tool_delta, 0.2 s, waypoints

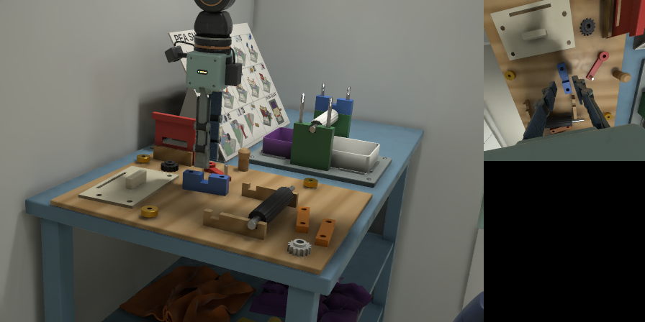R -42 317 1019, 0 100 0, 27 0 96, 40. Base. Camera 1262, 2 31 95, 100 -6 0

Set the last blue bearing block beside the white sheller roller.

R500501512500500500500 B500501500
